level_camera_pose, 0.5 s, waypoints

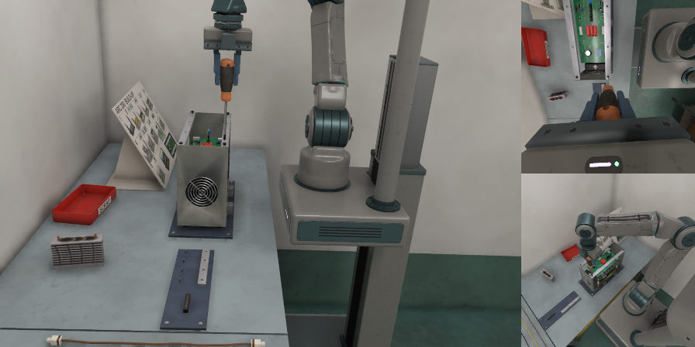R -70 225 1142, 0 100 1, 99 0 11, 32. Base. Camera 639, 2 38 93, 100 -6 0
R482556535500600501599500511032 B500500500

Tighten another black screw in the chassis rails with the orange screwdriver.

R483556535500600500553500585023
